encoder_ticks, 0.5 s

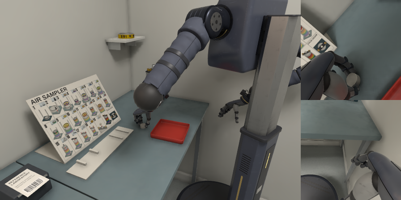R joints -57 25 -6 115 25 -18 15, 150 -201 -13, -7 37 -93, 100 -3 -8, 96, tips 15 -12 123, 21 106 124, 4 106 125, -13 107 122, -28 104 102. L joints -7 53 -43 113 -6 -56 78, 368 284 18, 0 0 -100, -98 -21 0, 25, tips 16 -27 124, 23 -67 125, 6 -68 125, -10 -41 63, -21 -39 57. Torso joints 845. Camera -404 827 572, 73 -56 -40, -61 -79 -1
1398,2330,1974,3354,2337,1843,2219,96,15,-12,123,21,106,124,4,106,125,-13,107,122,-28,104,102,1973,2648,1559,3332,1975,1412,2933,25,16,-27,124,23,-67,125,6,-68,125,-10,-41,63,-21,-39,57,845

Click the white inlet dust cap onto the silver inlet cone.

1398,2330,1974,3354,2337,1843,2219,96,15,-12,123,21,106,124,4,106,125,-13,107,122,-28,104,102,1973,2655,1563,3347,1982,1402,2930,10,16,-38,121,23,-60,123,6,-60,123,-10,-41,57,-21,-40,53,845
